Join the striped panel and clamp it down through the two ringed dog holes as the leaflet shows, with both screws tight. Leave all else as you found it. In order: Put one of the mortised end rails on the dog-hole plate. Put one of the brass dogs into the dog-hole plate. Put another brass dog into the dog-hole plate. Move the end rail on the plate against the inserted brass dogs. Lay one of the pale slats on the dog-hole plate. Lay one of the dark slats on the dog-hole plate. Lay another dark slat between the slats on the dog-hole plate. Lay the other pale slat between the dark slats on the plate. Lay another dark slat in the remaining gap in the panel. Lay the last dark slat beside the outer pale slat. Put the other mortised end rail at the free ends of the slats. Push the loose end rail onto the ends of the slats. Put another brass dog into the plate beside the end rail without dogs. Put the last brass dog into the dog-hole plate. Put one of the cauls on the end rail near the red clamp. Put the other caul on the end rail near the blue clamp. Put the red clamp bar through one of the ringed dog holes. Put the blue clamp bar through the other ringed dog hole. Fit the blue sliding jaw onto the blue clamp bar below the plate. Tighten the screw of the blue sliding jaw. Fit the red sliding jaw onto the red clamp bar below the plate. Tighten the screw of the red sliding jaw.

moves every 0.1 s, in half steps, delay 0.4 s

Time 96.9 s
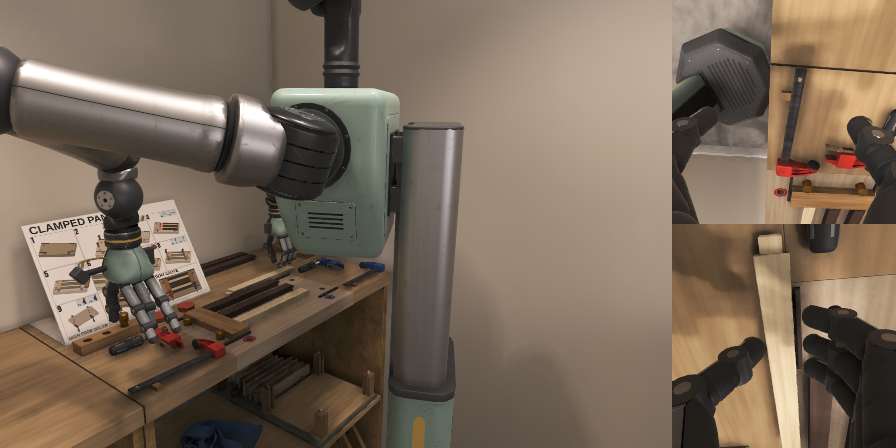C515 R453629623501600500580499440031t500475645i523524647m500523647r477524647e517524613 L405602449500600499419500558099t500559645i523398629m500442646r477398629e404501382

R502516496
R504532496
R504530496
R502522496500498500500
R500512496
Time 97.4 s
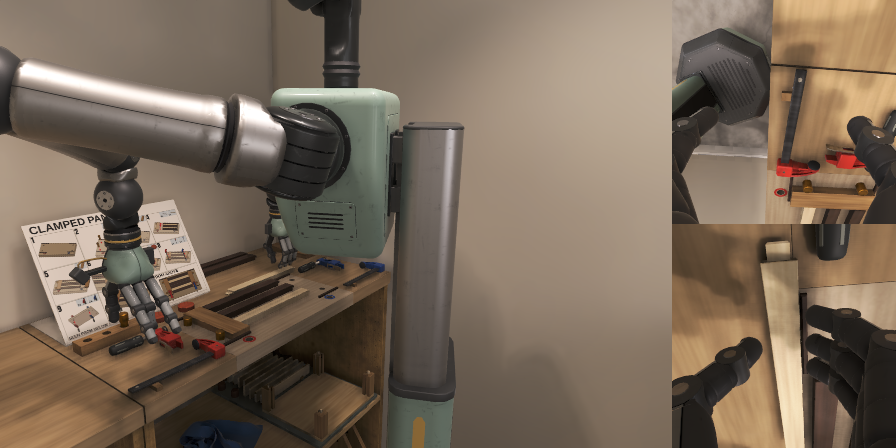C515 R453629623500600500580500441032t500474645i523524647m500524647r477524647e517524613 L405602449500600499419500558099t500559645i523398629m500442646r477398629e404501382

R500506496
R502502498
hold
hold
hold
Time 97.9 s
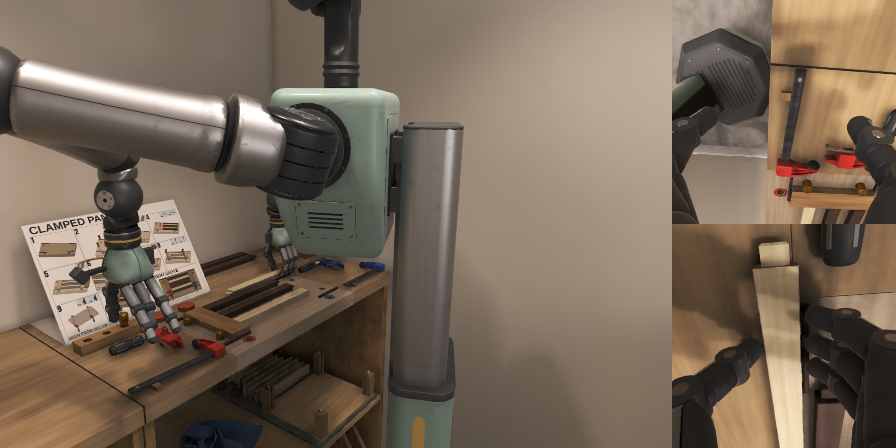C515 R453636623501600500581499441032t500474645i523524647m500524647r477525647e515525613 L405602449500600499419500558099t500559645i523398629m500442646r477398629e404501382

Rt500503500i500496500m500496500r500496500
Rt500505500i500494500m500495500r500495500
Rm500495500r500495500
Rt500505500i500495500m500495500r500495500
Rt500504499i500497499m500497499r500497499
Rt500514495i500492497m500492497r500493497
R500500500502500500500t500522490i500487495m500488495r500488495
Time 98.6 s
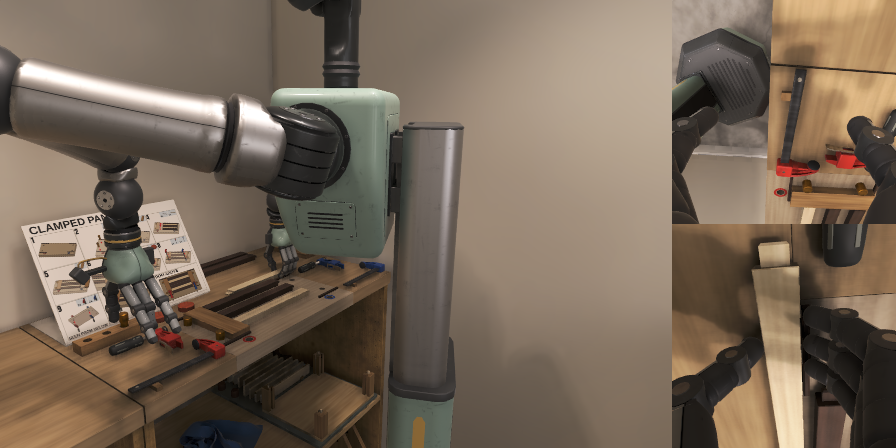C515 R453637623501600500581499441028t500476645i523522647m500522647r477522647e514525613 L405602449500600499419500558099t500559645i523398629m500442646r477398629e404501382

Rt500522490m500487495
R502484496i500485495m500485495r500486496
R505456492t500522491i500484495m500484495r500485495
R506442466t500523490i500484495r500485495
R503448424502500498500
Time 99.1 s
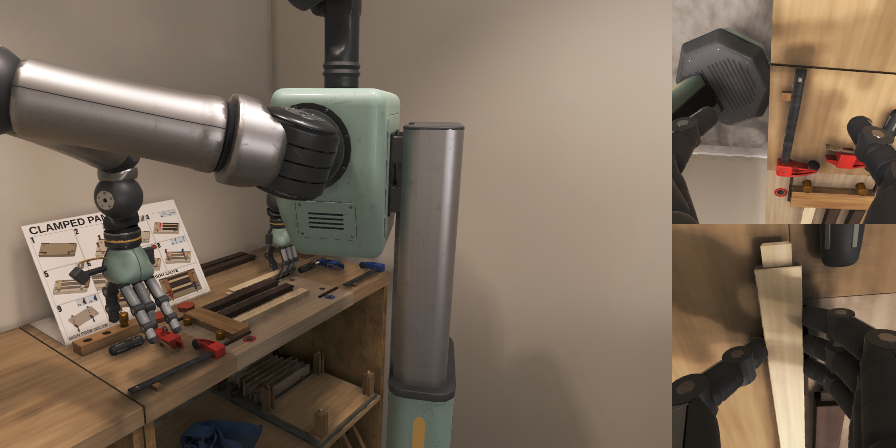C515 R453637622501600500581499441023t500480644i523521647m500521647r477521646e514525613 L405602449500600499419500558099t500559645i523398629m500442646r477398629e404501382

R501460394504500496500
R496472387504500496500t500522490i500486495m500486495r500486495
R497482398
R497486420500500498500t500521491
R502490448500500498500
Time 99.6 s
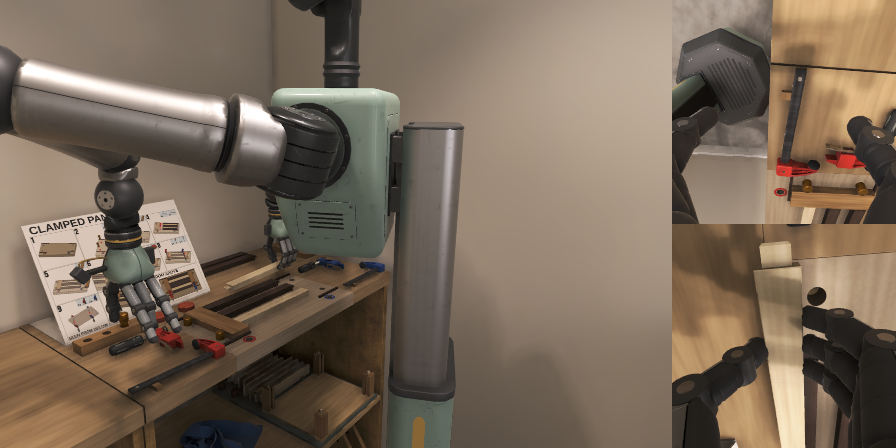C515 R454626612502600502581500441022t500480644i523520647m500520647r477520647e519524613 L406602449500600499419500558099t500559645i523398629m500442646r477398629e404501382

R501496478
R502498494
hold
hold
R498516498498500498500
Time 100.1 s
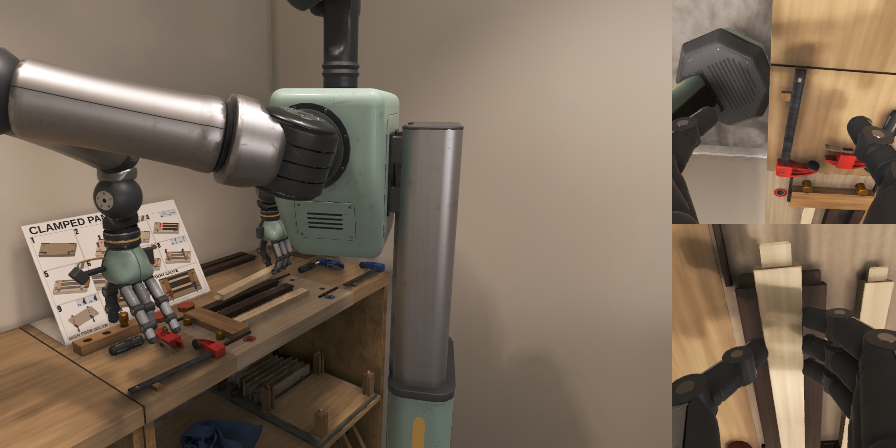C515 R452622591504600505581500441022t500480644i523520647m500520647r477520647e512524613 L405602449500600499419500558099t500559645i523398629m500442646r477398629e404501383

R494536500496502496500
R494540498e468506500
R498536496e476500500
R498524494e482502499
R501514492
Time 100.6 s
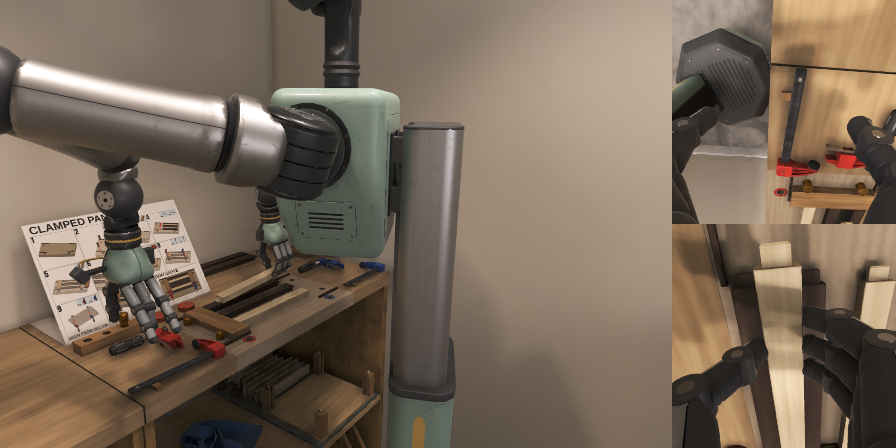C515 R452626591506600503580497441022t500480644i523520647m500520647r477520647e509525613 L406602449500600499419500558099t500559645i523398629m500442646r477398629e404501382

R497506488
R493500485
R491498485
R493498485
R495496488
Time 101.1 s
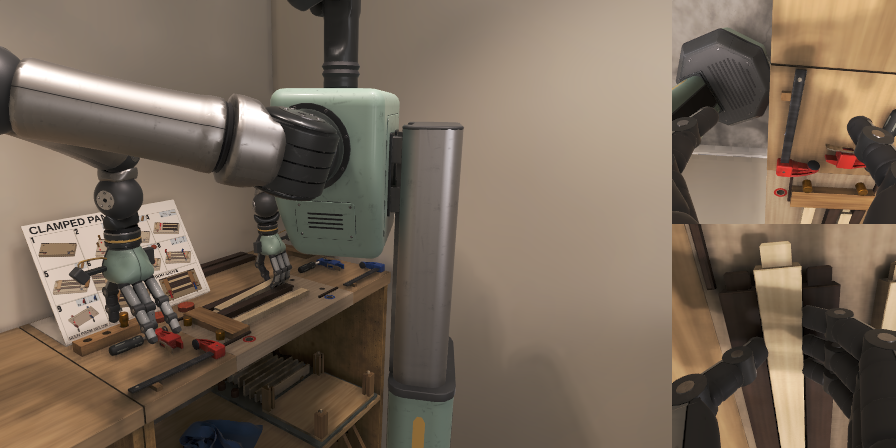C515 R451633589506600503580497440022t500480644i523520647m500520647r477520647e504526613 L406602449500600499419500558099t500559645i523398629m500442646r477398629e404501382

R497496490
hold
hold
R500498496
hold
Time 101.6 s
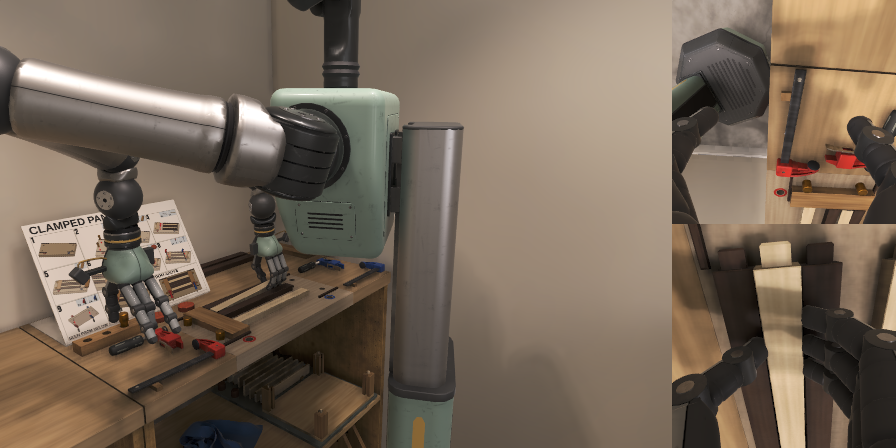C515 R449633587506600503580497440022t500480644i523520647m500520647r477520646e502526613 L405602449500600499419500558099t500559645i523398629m500442646r477398629e404501382

Rt500516494i500490497m500490497r500490497
Rt500505498i500497499m500497499r500497499
R500496498t500499500i500501500m500501500r500501500
hold
R502496498i500501500m500501500r500501500
Rt500500499i500501500m500501500r500501500
Rt500498500i500503500m500503500r500503500
hold
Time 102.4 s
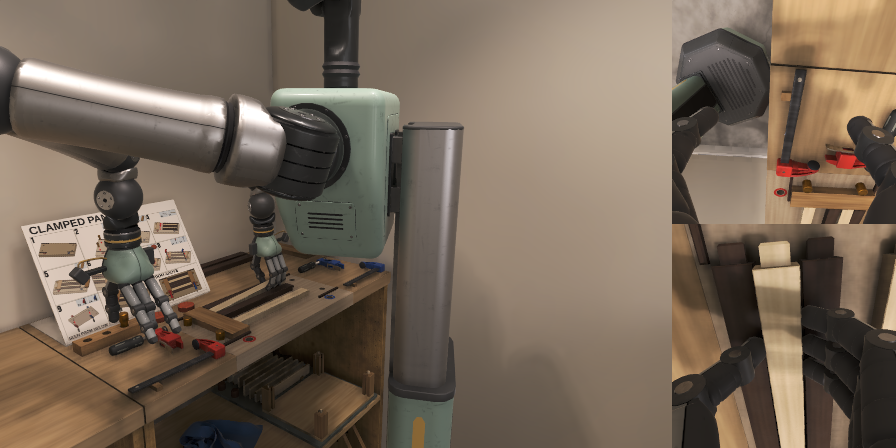C515 R448633586506600502580497441026t500477644i523521647m500521647r477521647e501526613 L405602449500600499419500558099t500559645i523398629m500442646r477398629e404501382

R502492498
R502472498t500498501
R498454504
R484458533
R467474566t500499500
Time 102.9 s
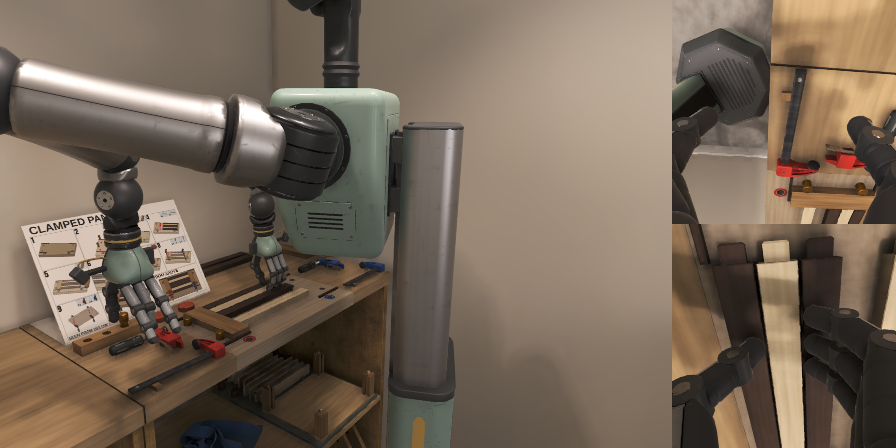C515 R448633586506600502580497440029t500476644i523524647m500524647r477524647e501526613 L405602449500600499419500558099t500559645i523398629m500442646r477398629e404501382

R456492587500500502500
R452502593502500504500t500499500
R451506595502502504500
R451504595502502504500
R451502595502500504500
